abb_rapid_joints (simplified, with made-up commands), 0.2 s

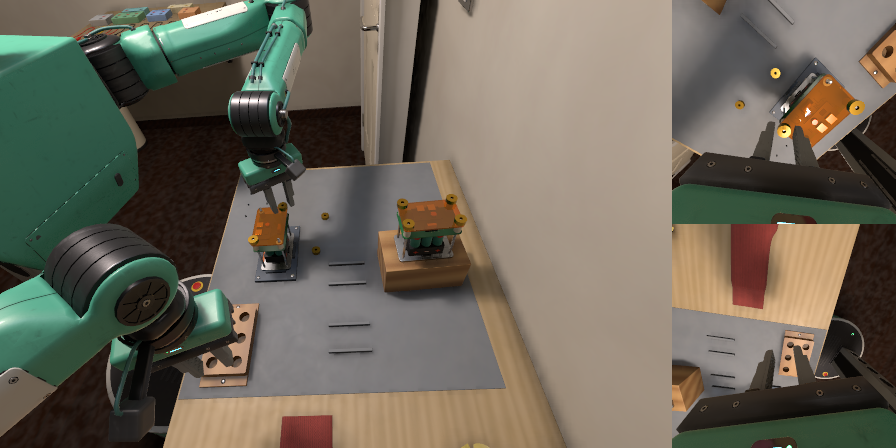R joints 105 49 -100 120 -81 86 126, 489 -199 174, 1 1 -100, -83 -55 -1, 28. L joints 97 42 -98 125 91 -84 37, 449 143 120, 0 1 -100, -71 -70 -1, 27. Torso joints 577. Base. Camera 707 -286 592, -21 63 -75, 97 24 -7
T_ROB_R: MoveAbsJ [105.4,49.3,-100.1,120.3,-81.1,85.7,126.3], v10, fine, tool0;
T_ROB_R: g_MoveTo 27.8;
T_ROB_L: MoveAbsJ [96.5,42.3,-98.2,125.4,91.4,-84.4,37.1], v10, fine, tool0;
T_ROB_L: g_MoveTo 26.9;
Set_torso [576.7];
Set_base [0.0,0.0,0.0];

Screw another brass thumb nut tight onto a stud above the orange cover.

T_ROB_R: MoveAbsJ [105.2,49.3,-100.3,120.4,-81.4,85.5,126.4], v10, fine, tool0;
T_ROB_L: MoveAbsJ [96.7,42.5,-98.8,125.6,90.9,-83.8,64.5], v20, fine, tool0;
Set_torso [578.2];
Set_base [0.0,0.1,0.0];
